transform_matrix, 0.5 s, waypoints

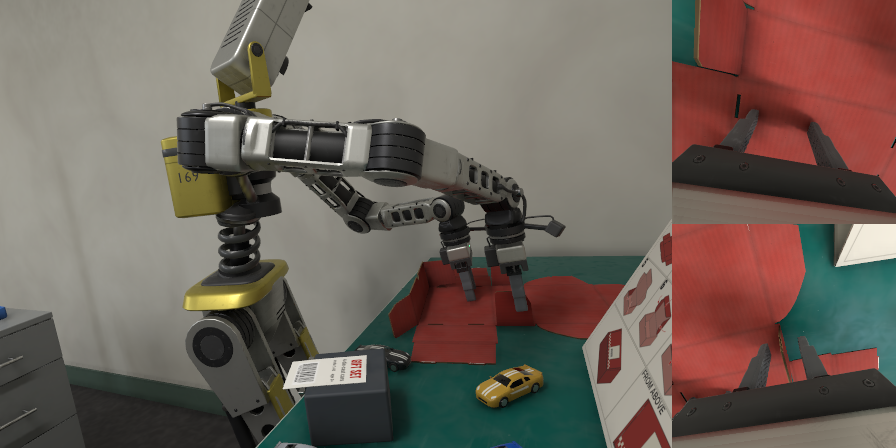R 541 -44 56, 11 -1 -99, -14 -99 0, 39. L 471 144 16, 17 -3 -98, -14 -99 0, 69. Base. Camera 365 -880 379, -19 97 -16, 98 17 -13
right matrix: 0.983 -0.144 0.114 0.541 -0.143 -0.990 -0.014 -0.044 0.115 -0.002 -0.993 0.056; gripper: 0.039
left matrix: 0.974 -0.143 0.173 0.471 -0.140 -0.990 -0.026 0.144 0.175 0.001 -0.985 0.016; gripper: 0.069
base: 0.000 0.000 0.000

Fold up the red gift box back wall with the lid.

right matrix: 0.983 -0.144 0.116 0.542 -0.143 -0.990 -0.017 -0.043 0.117 0.000 -0.993 0.054; gripper: 0.021
left matrix: 0.975 -0.144 0.167 0.471 -0.141 -0.990 -0.030 0.144 0.170 0.006 -0.985 0.000; gripper: 0.071
